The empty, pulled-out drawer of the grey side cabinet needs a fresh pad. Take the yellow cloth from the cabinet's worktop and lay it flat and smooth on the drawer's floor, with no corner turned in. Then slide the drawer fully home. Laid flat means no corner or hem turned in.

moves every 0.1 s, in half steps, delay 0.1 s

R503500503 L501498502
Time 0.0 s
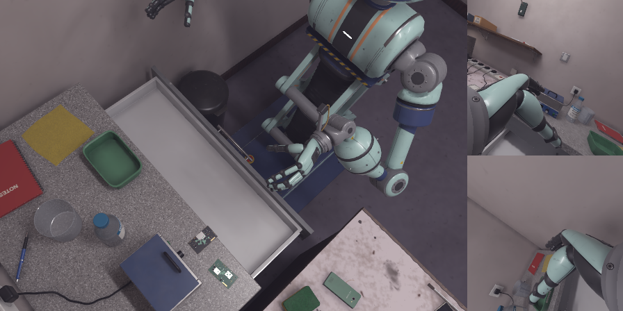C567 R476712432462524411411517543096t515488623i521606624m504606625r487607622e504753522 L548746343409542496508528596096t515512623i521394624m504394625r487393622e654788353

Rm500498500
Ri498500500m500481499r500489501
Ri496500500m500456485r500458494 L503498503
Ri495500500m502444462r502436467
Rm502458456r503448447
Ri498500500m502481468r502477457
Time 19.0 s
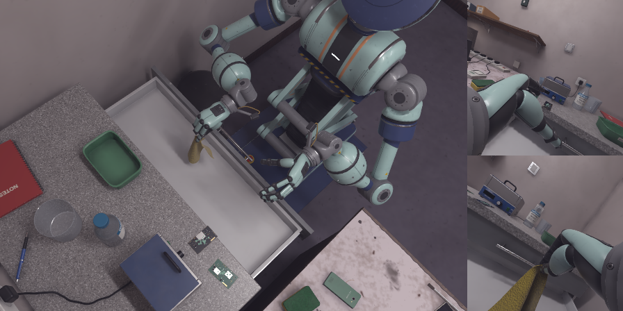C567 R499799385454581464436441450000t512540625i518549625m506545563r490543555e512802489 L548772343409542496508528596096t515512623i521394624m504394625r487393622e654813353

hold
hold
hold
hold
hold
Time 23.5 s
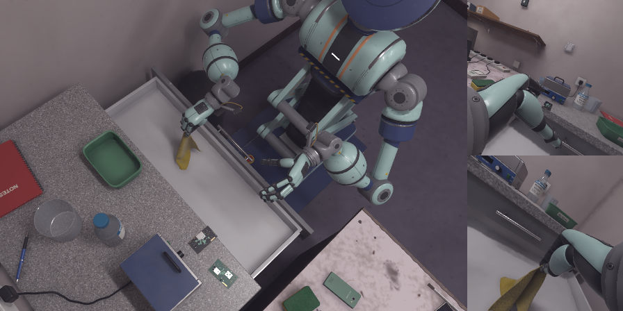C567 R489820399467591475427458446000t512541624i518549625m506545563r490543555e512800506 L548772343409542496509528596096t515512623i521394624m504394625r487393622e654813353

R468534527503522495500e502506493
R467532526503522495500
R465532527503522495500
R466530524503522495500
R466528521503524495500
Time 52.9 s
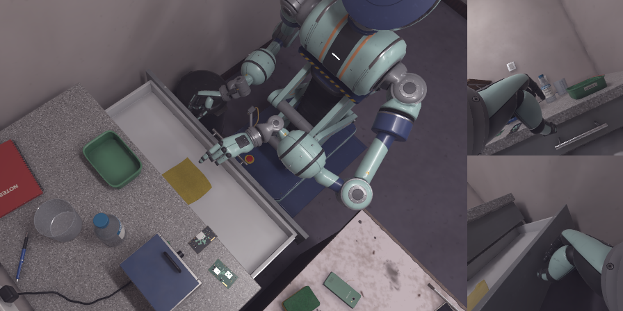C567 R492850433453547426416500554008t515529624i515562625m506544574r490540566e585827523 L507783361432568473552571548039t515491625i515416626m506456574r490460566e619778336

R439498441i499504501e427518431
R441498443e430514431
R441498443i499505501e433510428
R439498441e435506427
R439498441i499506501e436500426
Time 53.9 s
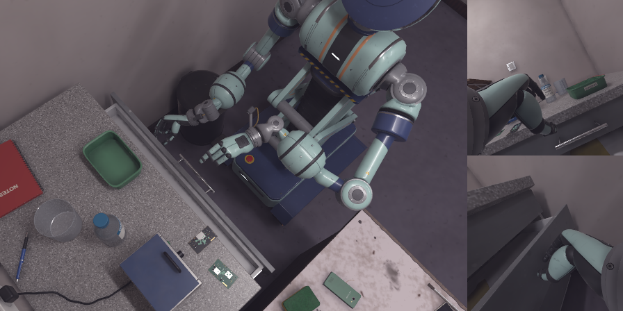C567 R461850404453547425415501553009t515529624i515563625m506544574r490540566e554830494 L507783361432568473552571548039t515491625i515416626m506456574r490460566e619778336

R440498446e441472425
R444496448i499507502e433462431
R454496458e442464442
R463496469e459470446
R473498478e474476451
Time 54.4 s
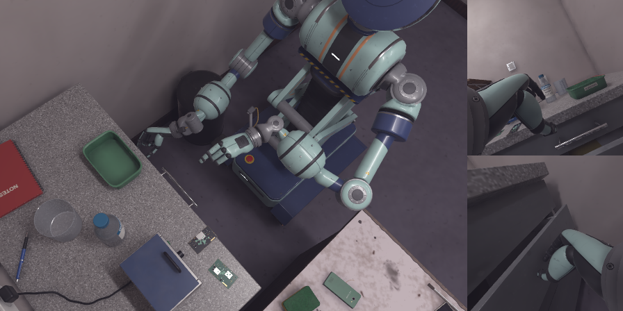C567 R447850390453547425415500553011t515529624i515567626m506544574r490540566e540823480 L507783361432568473552571548039t515491625i515416626m506456574r490460566e619778336

R482498482i500502500e478478456
R483498483i500501500
R482496482i500501500
R483496480i500501500
R486496483i500500499
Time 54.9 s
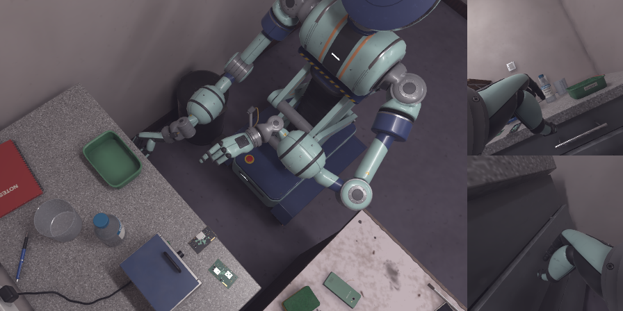C567 R440850385453547425415500553011t515529625i515567626m506544574r490540566e536819473 L507783361432568473552571548039t515491625i515416626m506456574r490460566e619778336

R492498494i500498499
Ri500497500
Ri500498500
Ri500498500
R505496503t500499500i500500499
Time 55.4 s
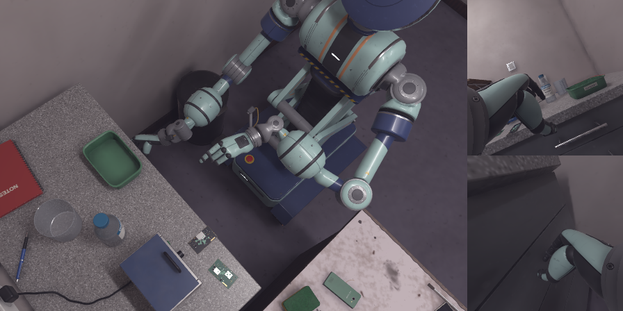C567 R438850383453547425415501553010t515529625i515565626m507544574r490540566e534818470 L507783361432568473552571548039t515491625i515416626m506456574r490460566e619778336

R516494513t500495500i500504500
R529494528t500492500i500509500
R540490537t500490500i500511500
R545488543t500489500i500512500
R549484545t500488500i500511500e519518547
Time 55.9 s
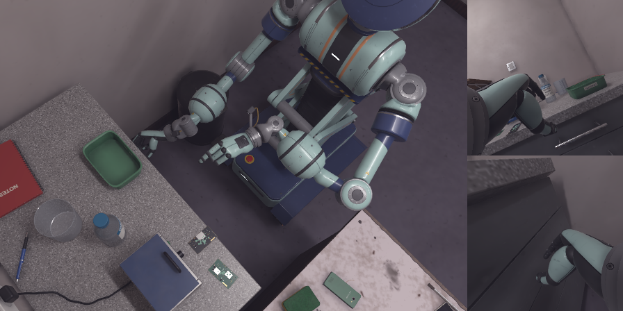C567 R444849388453547425415501553023t515520625i515574625m506544574r490540566e538821476 L507783361432568473552571548039t515491625i515416626m506456574r490460566e619778336

R549480545t500490500i500509500
R552472548t500494500i500505500
R556466550
R554462551e520508548
R548466546e515504542
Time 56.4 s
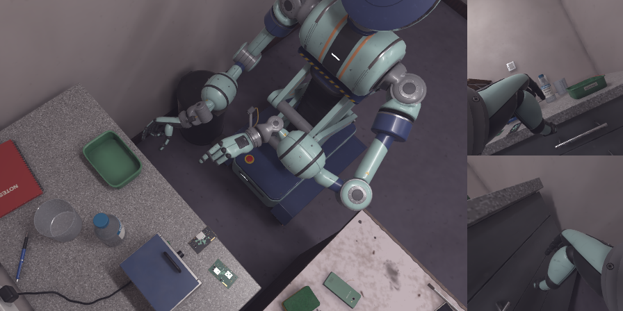C567 R458843400453547425415500553039t515509625i515584625m506544574r490540566e546827492 L507783361432568473552571548039t515491625i515416626m506456574r490460566e619778336

R536474535e509502529
R525482523
R513490512
R507496505
hold
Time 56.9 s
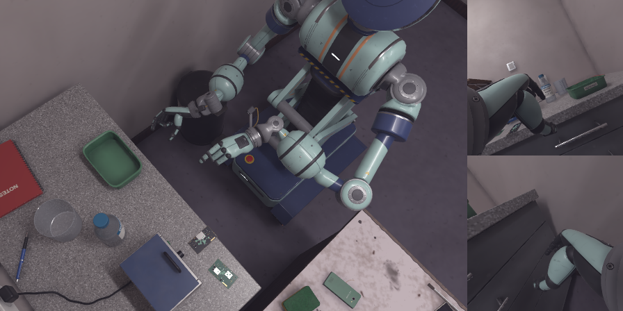C567 R465838407453547425415500553040t515509625i515584625m506544574r490540566e550828501 L507783361432568473552571548039t515491625i515416626m506456574r490460566e619778336

hold
hold
hold
hold
hold
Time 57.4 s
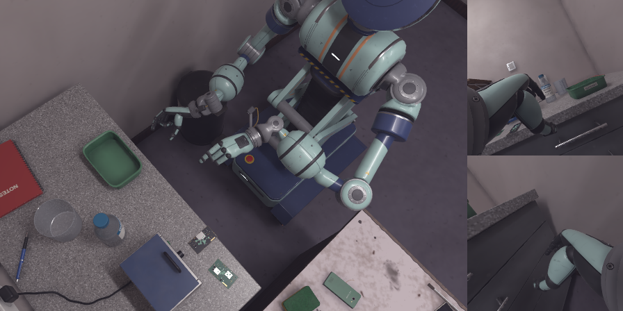C567 R465838407453547425415500553040t515509625i515584625m506544574r490540566e550828501 L507783361432568473552571548039t515491625i515416626m506456574r490460566e619778336

hold
hold
hold
hold
hold
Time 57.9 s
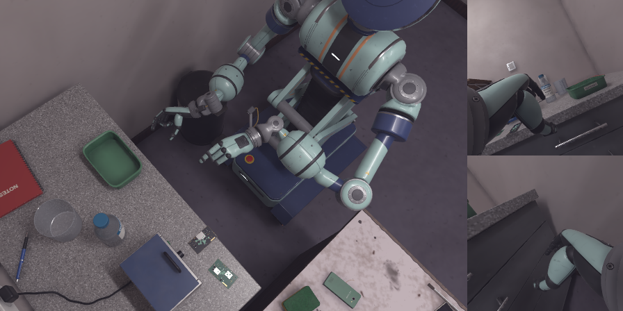C567 R465838407453547425415500553040t515509625i515584625m506544574r490540566e550828501 L507783361432568473552571548039t515491625i515416626m506456574r490460566e619778336

done
